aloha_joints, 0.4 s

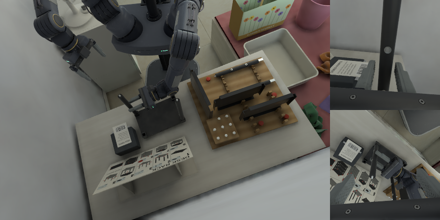R joints -21 5 -11 104 -6 67 -56, 403 -177 399, 10 24 -97, -92 40 0, 110. L joints -7 74 -3 104 121 68 -5, 486 -102 151, 40 -91 -9, -92 -40 0, 34. Torso joints 580. Base. Camera 852 252 1092, -34 -17 -93, -5 98 -17
[-0.129, 1.298, -0.058, 1.809, 2.111, 1.189, -0.088, 0.31, -0.360, 0.080, -0.197, 1.810, -0.113, 1.171, -0.976, 1.00, 0.580, 0.000, 0.000, 0.000]

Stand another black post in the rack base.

[-0.087, 1.184, -0.114, 1.946, 2.056, 1.183, -0.091, 0.27, -0.360, 0.079, -0.196, 1.812, -0.114, 1.170, -0.975, 1.00, 0.580, 0.000, 0.000, 0.000]
